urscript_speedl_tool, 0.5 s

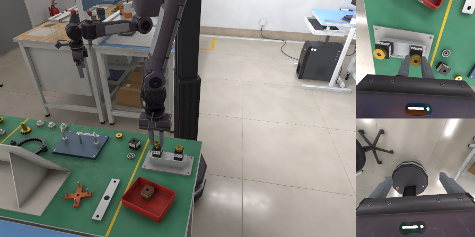R -503 623 1269, 0 100 0, -23 0 97, 110. L -76 653 737, 0 100 0, -99 0 13, 24. Base. Camera 1560, 0 59 80, 100 -1 0

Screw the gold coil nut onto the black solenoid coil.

speedl(in_tool([0.000, 0.000, 0.000, 0.00, 0.00, 0.00]), a=5) # right
rq_move(0) # right
speedl(in_tool([0.000, -0.001, 0.012, 0.00, 0.00, 1.41]), a=5) # left
rq_move(255) # left
set_base([0.000, 0.000, 0.000])
